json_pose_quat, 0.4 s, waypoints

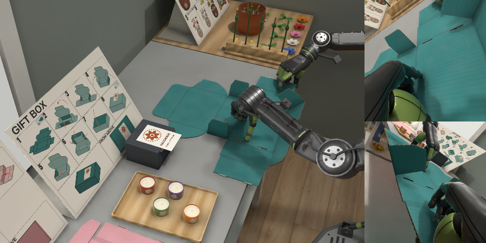R 496 -240 2, 19 35 -92, 46 79 40, 31, tips 16 15 107, 16 79 108, 6 43 74, -10 40 66, -22 39 60. L 571 25 12, 1 -1 -100, -36 93 -1, 73, tips 12 13 121, 15 -105 124, 6 -43 74, -10 -40 66, -21 -39 59. Base. Camera 364 1099 948, 29 -70 -65, -92 -39 1
{"right": {"position": [0.496, -0.240, 0.002], "rotation": [0.046, 0.251, 0.946, 0.199], "gripper": 0.031, "thumb": [0.016, 0.015, 0.107], "index": [0.016, 0.079, 0.108], "middle": [0.006, 0.043, 0.074], "ring": [-0.010, 0.040, 0.066], "little": [-0.022, 0.039, 0.060]}, "left": {"position": [0.571, 0.025, 0.012], "rotation": [0.005, -0.185, 0.983, -0.004], "gripper": 0.073, "thumb": [0.012, 0.013, 0.121], "index": [0.015, -0.105, 0.124], "middle": [0.006, -0.043, 0.074], "ring": [-0.010, -0.040, 0.066], "little": [-0.021, -0.039, 0.059]}, "base": [0.000, 0.000, 0.000]}

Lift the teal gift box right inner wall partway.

{"right": {"position": [0.499, -0.216, 0.077], "rotation": [0.048, 0.251, 0.946, 0.197], "thumb": [0.016, 0.014, 0.107], "index": [0.015, 0.079, 0.108], "middle": [0.006, 0.044, 0.074]}, "left": {"position": [0.570, 0.029, -0.003], "rotation": [0.001, -0.190, 0.982, 0.010], "gripper": 0.058, "thumb": [0.012, 0.007, 0.123], "index": [0.013, -0.101, 0.125]}}
